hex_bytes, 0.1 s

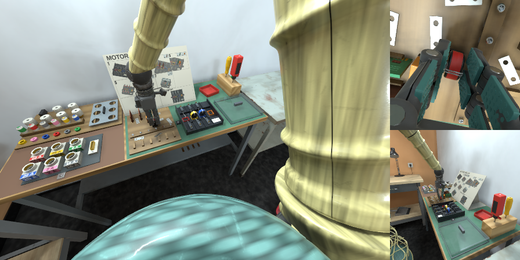R -199 433 463, -1 100 1, 29 1 -96, 23. Camera 482, 0 74 67, 100 0 0

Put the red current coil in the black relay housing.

80080080080C8047FFCAA
